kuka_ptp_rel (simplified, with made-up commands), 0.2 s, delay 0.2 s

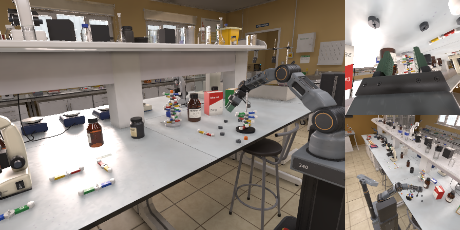R joints 108 45 69 38 56 98, -37 -616 1022, 41 -39 -82, 70 71 1, 50. Torso joints 521. Base. Camera 1141 218 1369, -60 -76 -26, -78 63 -5

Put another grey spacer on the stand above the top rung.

PTP_REL {A1 1.50, A2 4.58, A3 -0.96, A4 13.61, A5 -1.18, A6 -10.41}
